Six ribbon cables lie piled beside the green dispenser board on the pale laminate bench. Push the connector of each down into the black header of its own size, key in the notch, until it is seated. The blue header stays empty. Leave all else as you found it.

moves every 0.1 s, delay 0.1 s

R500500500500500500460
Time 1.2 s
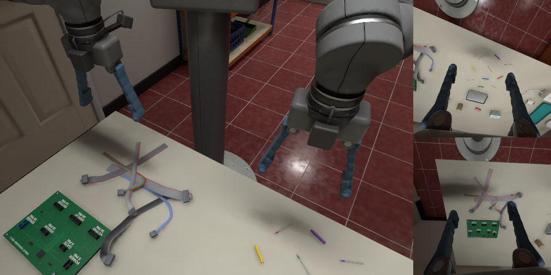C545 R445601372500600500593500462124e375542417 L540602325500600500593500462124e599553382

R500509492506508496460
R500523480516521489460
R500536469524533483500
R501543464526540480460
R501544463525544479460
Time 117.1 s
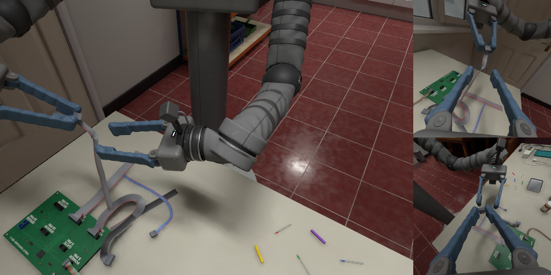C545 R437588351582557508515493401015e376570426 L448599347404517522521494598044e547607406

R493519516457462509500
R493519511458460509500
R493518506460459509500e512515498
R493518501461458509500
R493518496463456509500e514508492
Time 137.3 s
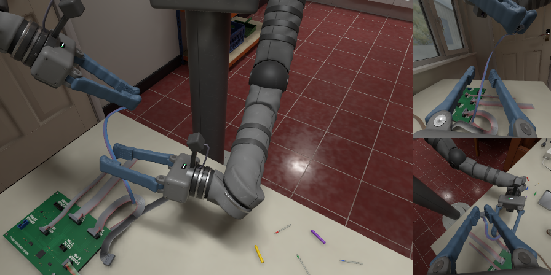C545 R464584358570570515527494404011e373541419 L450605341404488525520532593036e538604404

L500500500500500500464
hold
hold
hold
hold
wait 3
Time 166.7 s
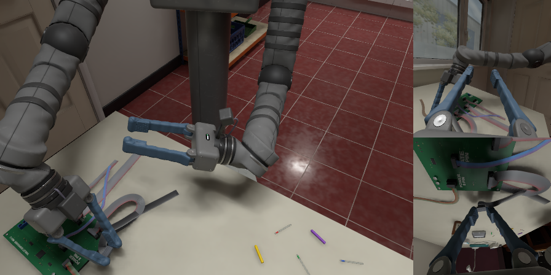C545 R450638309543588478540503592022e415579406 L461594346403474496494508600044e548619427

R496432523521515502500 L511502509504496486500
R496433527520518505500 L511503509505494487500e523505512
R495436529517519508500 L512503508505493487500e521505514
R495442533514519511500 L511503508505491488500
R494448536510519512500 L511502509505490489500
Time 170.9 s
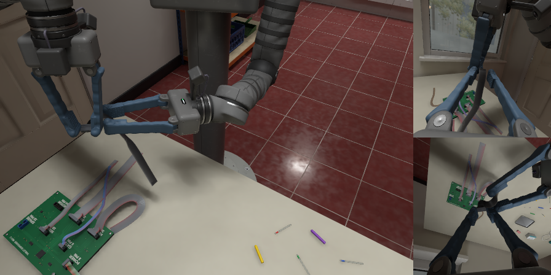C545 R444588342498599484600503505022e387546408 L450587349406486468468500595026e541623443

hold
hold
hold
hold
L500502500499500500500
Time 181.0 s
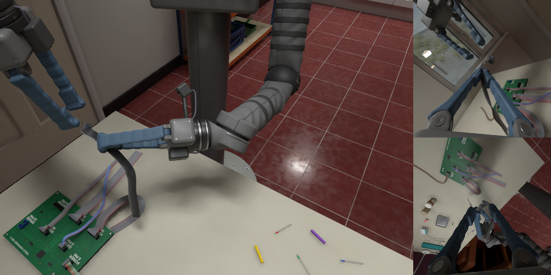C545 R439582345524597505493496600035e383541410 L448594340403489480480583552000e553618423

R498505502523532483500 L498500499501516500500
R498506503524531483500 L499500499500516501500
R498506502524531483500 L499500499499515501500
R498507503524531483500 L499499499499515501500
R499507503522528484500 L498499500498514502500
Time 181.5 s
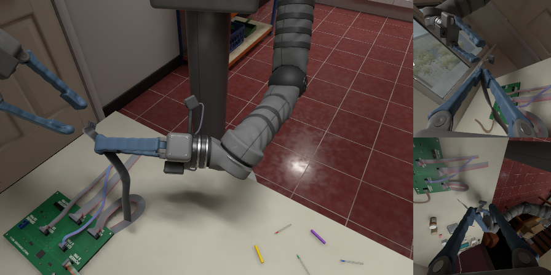C545 R439584346553583518532461586035e380544413 L447594339401489503492583556000e553610410

R501509503520524486500 L499499499498513503500
R505510503515517490500 L499499500498509502500
R509512503510511493500
R508509503
L500500500
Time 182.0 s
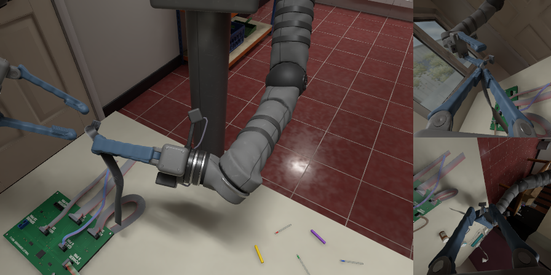C545 R440588347572567518546434560035e376550417 L447593339403486519498584554000e548603401

R502501501500501500500
hold
hold
hold
R505504501502501500497
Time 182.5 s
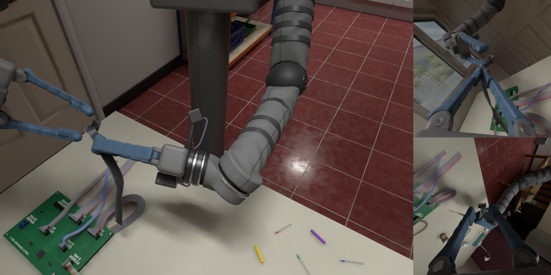C545 R441589348573566517547433558035e376551418 L447593339403486519499584554000e548603401

R509507503504503500500
R512508504
R510507503503502500500
R507505502
hold
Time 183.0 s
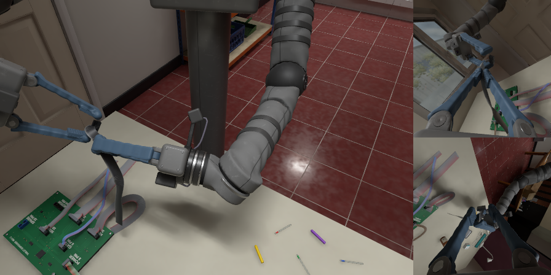C545 R445591349574565518548431554032e376553418 L447593339403486519499584554000e548603401

hold
hold
R500500500500500500468
hold
hold
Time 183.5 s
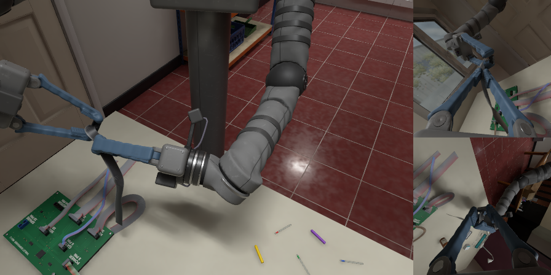C545 R445592349574565518548430553021e376553418 L447593339403486519499584554000e548603401

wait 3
L500503500
L500505500500500500516
L500505500
hold
hold
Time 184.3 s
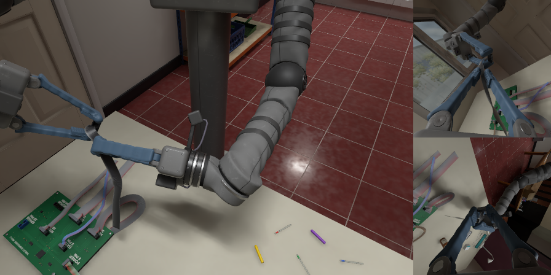C545 R445592349574565518548430553021e376553418 L447595339403486519499584554015e548603401

R499499500 L502501499500500500528
R493490500499499500500 L514503497
R486481502498497500500 L526504495
R480479510494494502500 L525503495
R477484520489490504500
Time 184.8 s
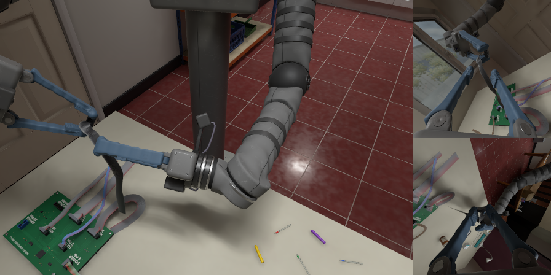C545 R443588349574565518547431555021e376552418 L452596338403486519499584554044e550603401

R474496535483484507500
R472506546478478508500
R471516554475472510500 L500500500
R471522555474468511500
R472528547474465512500
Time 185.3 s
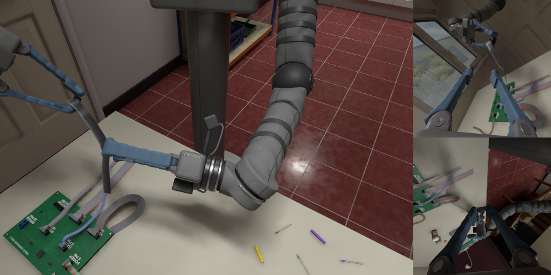C545 R432589365561578516535456583021e365550431 L454596338403486519499584554044e553603401

R474532534475463513500
R477536515476461513500
R480539498478459513500
R482542479479457514500
R484546465480456514500e526531475
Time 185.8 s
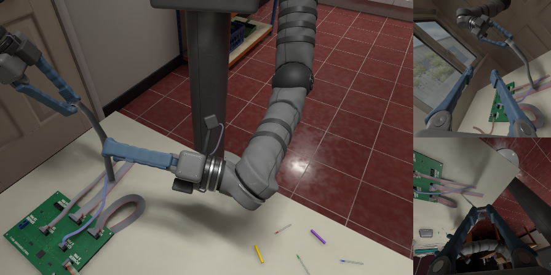C545 R422603375538592513488491599021e360556441 L454596338403486519499584554044e552603401

R485548453481455515500
R486549446483455515500
R486549445485458515500
R487548447488463513500
R487546453491473510500
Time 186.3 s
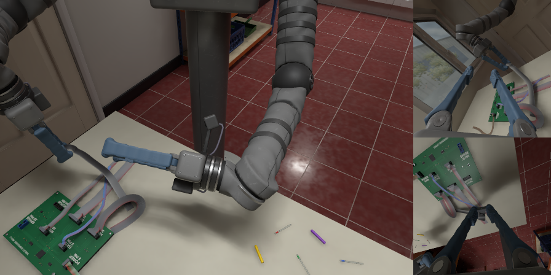C545 R415623355513599507431504572021e373569428 L454596338403486519499584554044e552603401

R488543458494483507500
R490539467
R492534474497497503500
R495527484
R498519492
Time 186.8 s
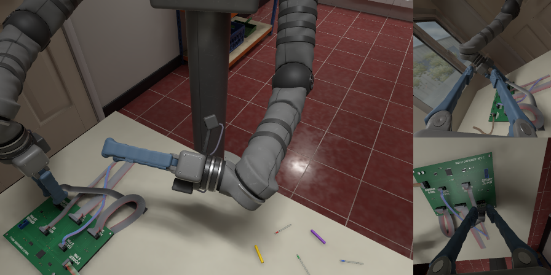C545 R411639340504600503417502556021e387577420 L454596338403486519499584554044e552603401

R500512497499500500500
R500508499
hold
hold
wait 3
R500502501498497502500
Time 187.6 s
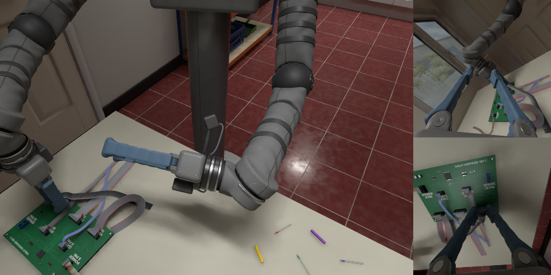C545 R411643339504600502417502556021e390579419 L454596338403486519499584554044e552603401

R500501502497495503500
R500501503496498503500
R500501502498504502500
R501501501498508501500
R501501501499509500500
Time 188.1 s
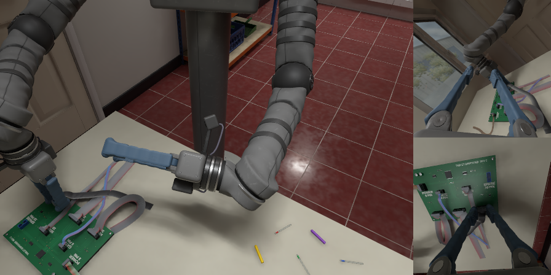C545 R411643339501600498417502555021e388580421 L454596338403486519499584554044e552603401

R501501501499505500500
R500501501500499500500
R500501502501494500500
R500502502501493500500
R500503501502498499500
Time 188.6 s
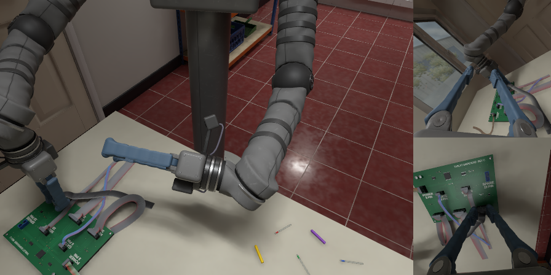C545 R411643340500600497418502557021e387580422 L454596338403486519499584554044e552603401

R500503501503504498500
R500504500504505497500
R499505500504502498500
R499505501503499498500
R499506501502498499500
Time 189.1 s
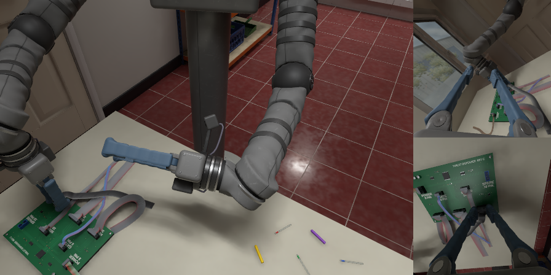C545 R411643340503600501419502558021e389580420 L454596338403486519499584554044e552603401

R499506501502498499500
hold
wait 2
R499507502
R499509502
R499511502
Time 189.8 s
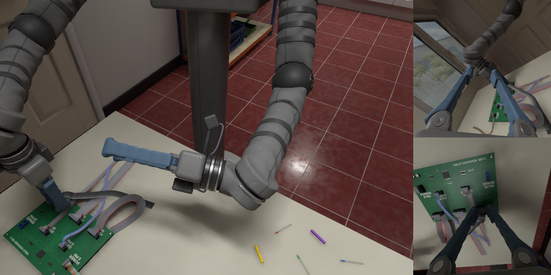C545 R411644340504600502418502557021e389579419 L454596338403486519499584554044e552603401

R499512502
R499513503
R499514503
hold
hold
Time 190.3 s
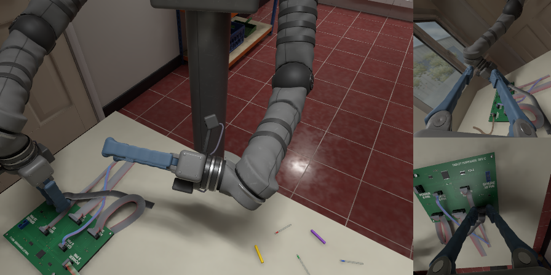C545 R411644340504600502417502556021e390580420 L454596338403486519499584554044e552603401

hold
R500507502
R500502501500501500510
R500501500500501500508
hold
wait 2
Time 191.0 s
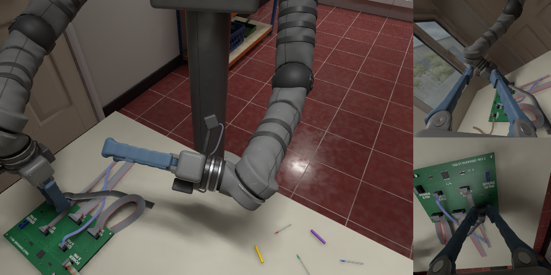C545 R411645340504600502418502557021e389580420 L454596338403486519499584554044e552603401

hold
R500499500
hold
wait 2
R500485500 L516503497500500500516
R500469501500500500531 L532505494
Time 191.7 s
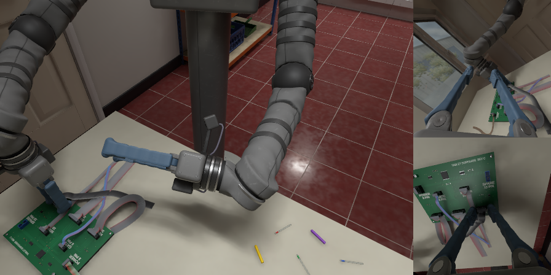C545 R411645340504600502418502557029e389580420 L454596338403486519499584554044e552603401

R501455504501501499500 L545507491
R502449508 L548507491
R503446513 L548507491
R503442517 L546506492
R504440522 L533504494
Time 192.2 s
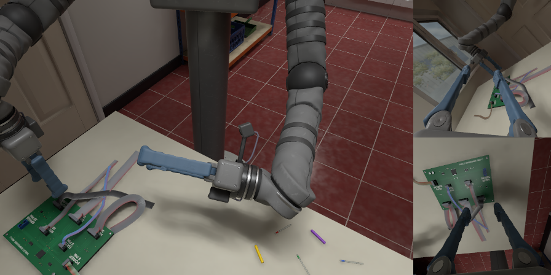C545 R412626343504600502418503558060e384573420 L472599334403486519499584554060e562603401

R504442523500499500500
R503458518 L505501499
R502477510501499500500
hold
hold
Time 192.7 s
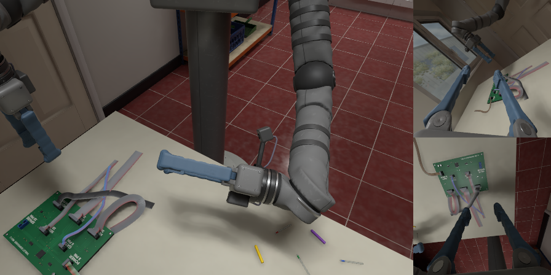C545 R413608349504600501418502557060e375562422 L478599333403486519499584554060e566602400

R500500500
L500500500
hold
hold
hold
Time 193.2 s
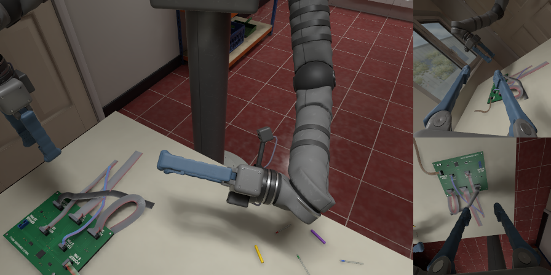C545 R413608349504600502418502557060e376561422 L478599333403486519499584554060e566602400

hold
hold
hold
hold
hold
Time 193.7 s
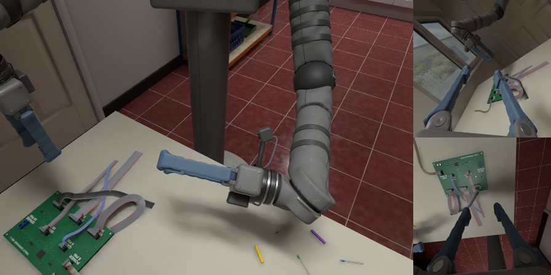C545 R413608349504600502418502557060e376561422 L478599333403486519499584554060e566602400

done
